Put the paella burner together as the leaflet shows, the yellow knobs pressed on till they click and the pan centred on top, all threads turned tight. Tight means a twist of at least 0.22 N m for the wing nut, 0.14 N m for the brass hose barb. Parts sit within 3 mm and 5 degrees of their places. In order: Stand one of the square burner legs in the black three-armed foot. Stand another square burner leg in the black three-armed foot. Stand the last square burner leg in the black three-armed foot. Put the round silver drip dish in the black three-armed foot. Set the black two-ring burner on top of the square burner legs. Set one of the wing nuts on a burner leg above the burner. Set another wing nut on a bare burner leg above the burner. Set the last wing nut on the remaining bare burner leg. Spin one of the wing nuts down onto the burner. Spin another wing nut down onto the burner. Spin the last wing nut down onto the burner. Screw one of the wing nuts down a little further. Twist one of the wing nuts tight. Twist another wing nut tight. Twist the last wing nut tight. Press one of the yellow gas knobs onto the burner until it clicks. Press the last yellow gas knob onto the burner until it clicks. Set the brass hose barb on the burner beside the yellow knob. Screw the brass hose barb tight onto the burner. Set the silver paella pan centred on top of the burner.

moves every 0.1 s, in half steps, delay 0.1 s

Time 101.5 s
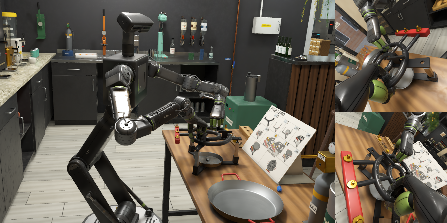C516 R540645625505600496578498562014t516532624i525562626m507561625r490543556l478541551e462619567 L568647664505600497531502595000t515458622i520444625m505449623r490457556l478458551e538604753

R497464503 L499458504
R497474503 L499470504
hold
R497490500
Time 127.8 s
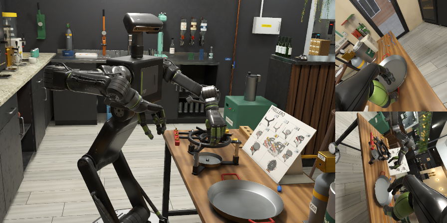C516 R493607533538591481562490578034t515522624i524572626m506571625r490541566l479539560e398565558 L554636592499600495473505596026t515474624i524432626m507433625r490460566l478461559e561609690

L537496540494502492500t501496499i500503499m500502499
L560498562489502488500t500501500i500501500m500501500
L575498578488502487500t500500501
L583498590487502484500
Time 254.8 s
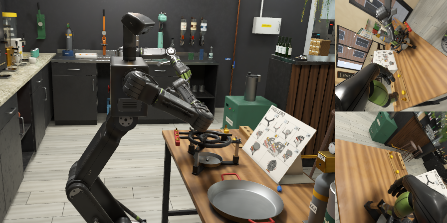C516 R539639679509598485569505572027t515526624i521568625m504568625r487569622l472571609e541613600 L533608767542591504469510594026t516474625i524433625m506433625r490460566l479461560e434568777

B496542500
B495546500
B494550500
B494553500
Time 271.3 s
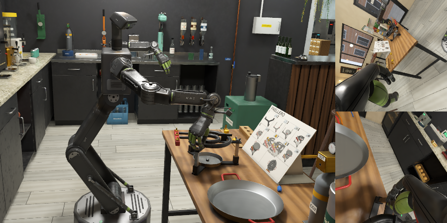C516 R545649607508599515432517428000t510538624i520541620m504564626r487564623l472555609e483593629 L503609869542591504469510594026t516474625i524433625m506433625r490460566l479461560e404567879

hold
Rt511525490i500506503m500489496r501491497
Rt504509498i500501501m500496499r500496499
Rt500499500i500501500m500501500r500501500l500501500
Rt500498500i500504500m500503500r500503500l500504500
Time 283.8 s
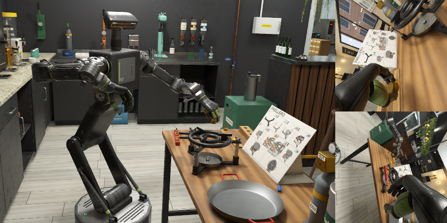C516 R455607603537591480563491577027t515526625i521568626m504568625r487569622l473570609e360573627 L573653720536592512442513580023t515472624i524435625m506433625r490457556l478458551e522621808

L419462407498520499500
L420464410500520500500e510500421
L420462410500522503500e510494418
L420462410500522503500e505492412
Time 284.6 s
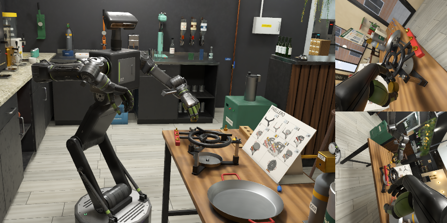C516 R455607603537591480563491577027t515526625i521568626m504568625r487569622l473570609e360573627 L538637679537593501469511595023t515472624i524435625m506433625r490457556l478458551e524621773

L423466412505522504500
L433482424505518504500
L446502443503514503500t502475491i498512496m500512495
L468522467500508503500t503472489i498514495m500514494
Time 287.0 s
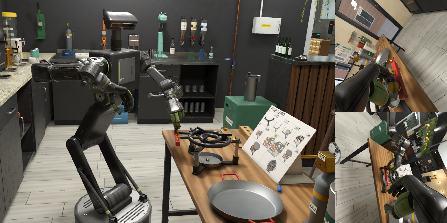C516 R455607603537591480563491577027t515526625i521568626m504568625r487569622l473570609e360573627 L517641656529595496487508599023t515472624i524435625m506433625r490457556l478458551e515621753

L500502503
L500500503
hold
hold
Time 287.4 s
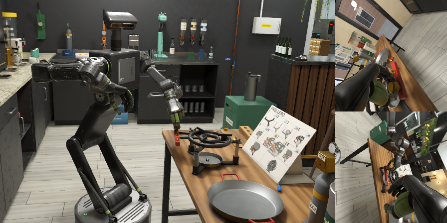C516 R455607603537591480563491577027t515526625i521568626m504568625r487569622l473570609e360573627 L517641656529595496487509599023t515472624i524435625m507433625r490457556l478458551e515621753

hold
hold
L500504503
L500510503
L500514503
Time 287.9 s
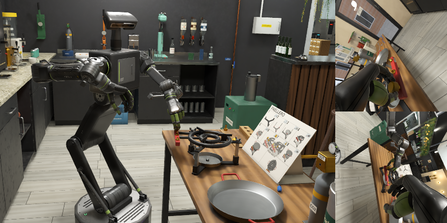C516 R455607603537591480563491577027t515526625i521568626m504568625r487569622l473570609e360573627 L517642656529595496487509599023t515472624i524435625m507433625r490457556l478458551e515621753

L500514503e500500503
L502520504t503475491i498512496m499512495
L503524503t504472490i498513496m499514494
Lt504469488i498514496m499515494
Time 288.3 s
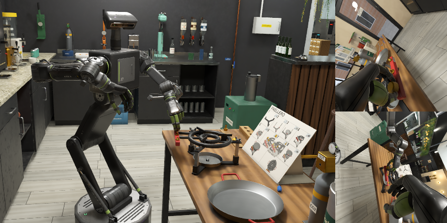C516 R455607603537591480563491577027t515526625i521568626m504568625r487569622l473570609e360573627 L517643656530595494487510599023t514472624i523436624m506434624r490457556l478458551e515621754

L505522504t505466486i498515495
hold
hold
L505512504
L503502503
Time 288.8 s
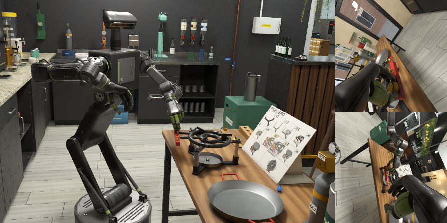C516 R454607603537591480563491577027t515526625i521568626m504568625r487569622l473570609e360573627 L517643656530595494487510599022t513472624i523436625m505434624r490457556l478458551e515621754

L503494503
L502486504
L500486503
hold
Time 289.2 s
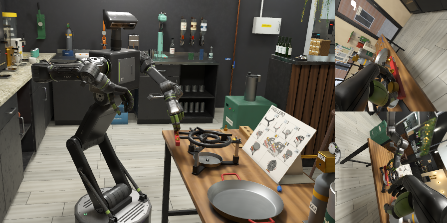C516 R455607602537591480563491577027t515526625i521568626m504568625r487569622l473570609e360573627 L517643656529596496487508599022t515472624i524435625m505434625r490457556l478458551e515621753

hold
hold
L500492503t503467487
L500494503t502475491i498512496m500512495
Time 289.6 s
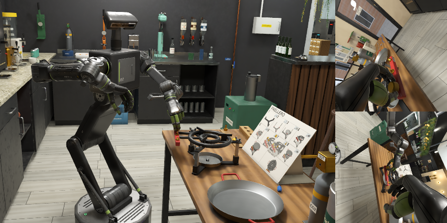C516 R455607603537591480563491577027t515526625i521568626m504568625r487569622l473570609e360573627 L517643656529596496487508599022t515472624i524435625m505434625r490457556l478458551e515621753

Lt500491498i499504499m500504499
Lt500501500i500499500m500499500
Lt500503500i500497500m500497500
L500496503t500504500i500495500m500495500
Lt500510500i500489500m500490500r500502504l500502504
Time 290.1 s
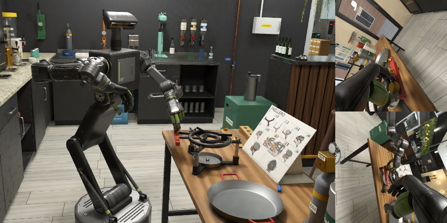C516 R455607603537591480563491577027t515526625i521568626m504568625r487569622l473570609e360573627 L517642656530595495487509599030t515476624i524431625m506430625r490457556l478458551e515621754

Lt500510500i500491500m500493500r500501503l500501503
Lt500505500i500495500r500502507l501502505
Lm501500500l501500503
Li500501500r500500504l500500503
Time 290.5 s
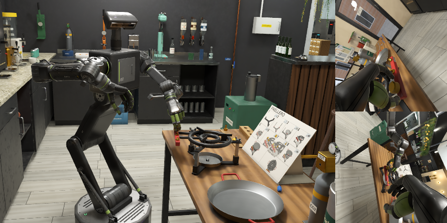C516 R455607603537591480563491577027t515526625i521568626m504568625r487569622l473570609e360573627 L517642656530595496487509599046t515484624i524423625m506423625r490459562l478460555e515621753

L497496503t500499500r500500502l500500502
L496484505r500500502
L495468503l500500501
L492452503l500500501
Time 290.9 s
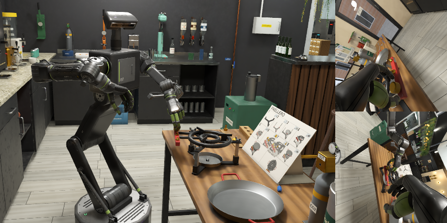C516 R455607603537591480563491577027t515526625i521568626m504568625r487569622l473570609e360573627 L517639656529595496487509599044t515483624i524424625m507424625r490459565l478460558e516620753

L492444503r500500501
L492450503
L493462505l501501501
L496478505
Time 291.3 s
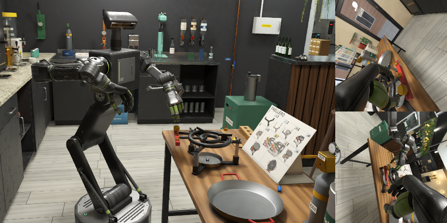C516 R455607603537591480563491577027t515526625i521568626m504568625r487569622l473570609e360573627 L515631656529595496487509599044t515483624i524424625m507424625r490460566l478460559e517616750

hold
hold
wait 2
B500500495
B500500483
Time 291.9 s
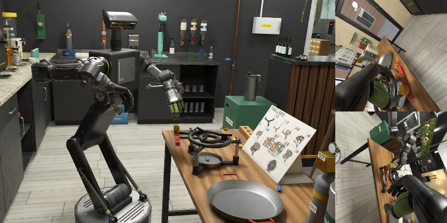C516 R455607603537591480563491577027t515526625i521568626m504568625r487569622l473570609e360573627 L515629656529595496487509599044t515483624i524424625m507424625r490460566l479461560e517615750

B500499466
B500498451
B500498440
B500498435
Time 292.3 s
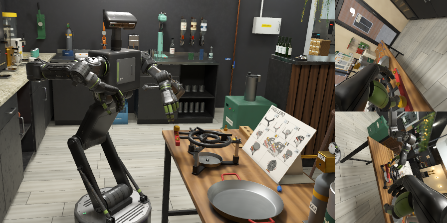C516 R442607600535591477570491571027t515526625i521568626m504568625r487569622l473570609e349573633 L506629648529596493496509600044t515483624i524424625m507424625r490460566l479461560e517615741

B500498434
B499498440
B499499451
B500499465
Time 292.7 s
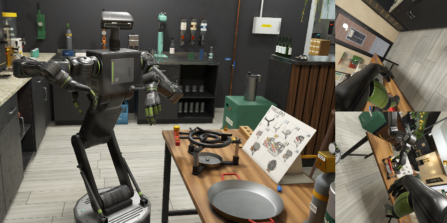C516 R413607598530591471582491557027t515526625i521568626m504568625r487569622l473570609e328573648 L485629633527595488515509599044t515483624i524424625m507424625r490460566l479461560e513615722

B500500481
hold
hold
hold
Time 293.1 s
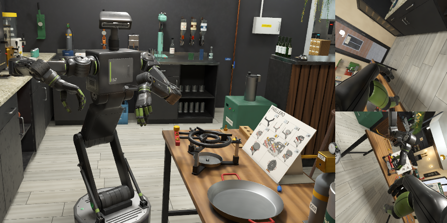C516 R403607599528591469586491551027t515526625i521568626m504568625r487569622l473570609e322573655 L477629629526595486521508597044t515483624i524424625m507424625r490460566l479461560e512615716

hold
hold
L520498517498496499500t500501500i500499500m500499500
L546498532496490499500
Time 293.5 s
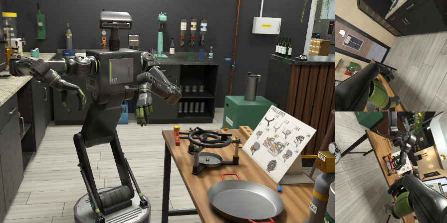C516 R403607599528591469586491551027t515526625i521568626m504568625r487569622l473570609e322573655 L478629629526595486521509597044t515483624i524424625m507424625r490460566l479461560e512616717

L573500550494482498500
L590502561494478498500
L602504569494476498500
L606506573494474498500
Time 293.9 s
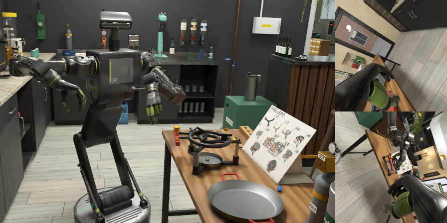C516 R403607599528591469586491551027t515526625i521568626m504568625r487569622l473570609e322573655 L494629640530594486508513599046t515484624i524423625m507423625r490460566l479461560e522620731

L605508572495474496500
L606512573495474496500
R500498503 L606516573497474497500e539500586
L605520572498474496500
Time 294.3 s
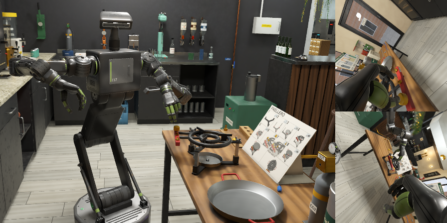C516 R403607599528591469586491551027t515526625i521568626m504568625r487569622l473570609e322573655 L515631653534593487492516598046t515484624i524423625m507423625r490460566l479461560e529622745

L606522570500474497500
L604526569501474498500
L606528570501474498500
L606530570501474498500
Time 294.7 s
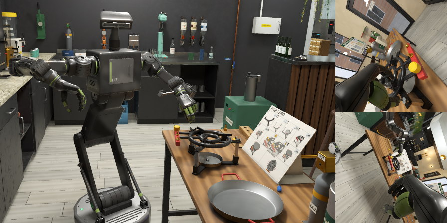C516 R403607599528591469586491551027t515526625i521568626m504568625r487569622l473570609e322573655 L537636668537593494473517595046t515484624i524423625m507423625r490460566l479461560e535621763

L603530570503476500500
L603532570503476500500e510480562
L604534569504474501500
L603538568503474503500
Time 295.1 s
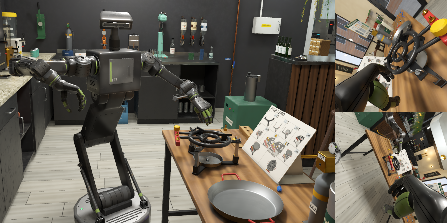C516 R403607599528591469586491551027t515526625i521568626m504568625r487569622l473570609e322573655 L560644683537593502456516589046t515484624i524423625m507423625r490460566l479461560e537619778

L601542566503476503500
L601544566503476503500
L600548568505476504500
L597548565505476504500
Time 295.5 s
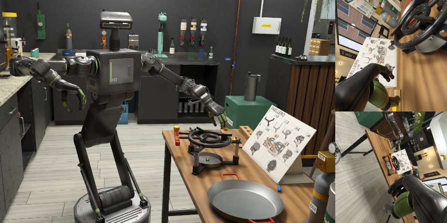C516 R403607599528591469586491551027t515526625i521568626m504568625r487569622l473570609e322573655 L582653697534593511440512579046t515484624i524423625m507423625r490460566l479461560e538616787

L595550564505478504500
L588546557503480503500
L569536546503484503500
L546524532502488501500
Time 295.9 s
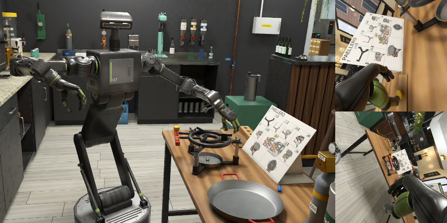C516 R403607599528591469586491551027t515526625i521568626m504568625r487569622l473570609e322573655 L604665712527594520426507567046t515484624i524423625m507423625r490460566l479461560e538616786

L522510514
L506502505
hold
hold
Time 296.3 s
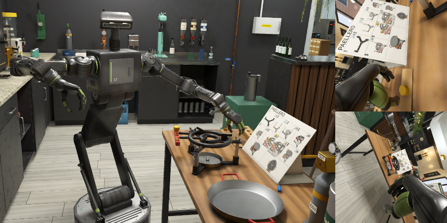C516 R403607599528591469586491551027t515526625i521568626m504568625r487569622l473570609e322573655 L609667715526594522424506565046t515484624i524423625m507423625r490460566l479461560e538617785

L500514503501500498500
L500532506e498504496
L501544508
L505542510
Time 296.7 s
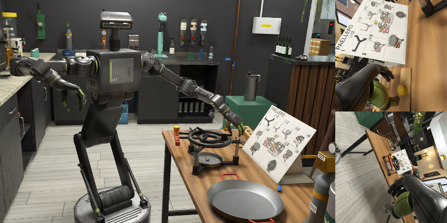C516 R403607599528591469586491551027t515526625i521568626m504568625r487569622l473570609e322573655 L608671715526594522424506565046t515484624i524423625m507423625r490460566l479461560e537617785

L502538507
L502528504
L500514503
L500504503500500500500
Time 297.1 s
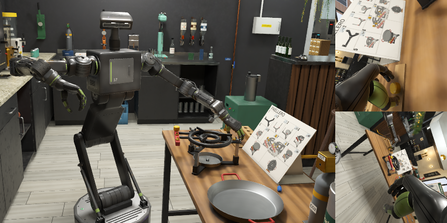C516 R403607599528591469586491551027t515526625i521568626m504568625r487569622l473570609e322573655 L609679716526594522424506565046t515484624i524423625m507423625r490460566l479461560e536620784

hold
Lt500495500i500505500m500505500
hold
Lt500495500i500505500m500505500
